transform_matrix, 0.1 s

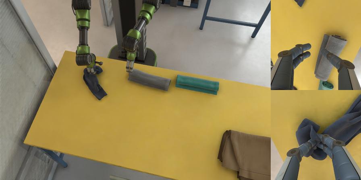R 469 -107 838, 0 0 -100, 100 0 0, 0, tips 0 -5 147, 12 7 148, -12 8 148. L 466 161 942, 37 0 -93, -93 0 -37, 26, tips 0 22 146, 12 -20 147, -12 -21 147. Base. Camera 1323 444 2328, -45 -14 -88, -24 97 -3
right matrix: -0.005 1.000 0.002 0.469 1.000 0.005 0.003 -0.107 0.003 0.002 -1.000 0.838; gripper: 0.000; thumb: 0.000 -0.005 0.147; index: 0.012 0.007 0.148; middle: -0.012 0.008 0.148
left matrix: -0.002 -0.928 0.374 0.466 -1.000 0.003 0.002 0.161 -0.002 -0.374 -0.928 0.942; gripper: 0.026; thumb: 0.000 0.022 0.146; index: 0.012 -0.020 0.147; middle: -0.012 -0.021 0.147
base: 0.000 0.000 0.000

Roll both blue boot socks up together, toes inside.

right thumb: 0.000 -0.003 0.143; index: 0.012 0.007 0.145; middle: -0.012 0.006 0.145
left matrix: -0.002 -0.928 0.373 0.466 -1.000 0.003 0.002 0.161 -0.003 -0.373 -0.928 0.942; index: 0.012 -0.021 0.147
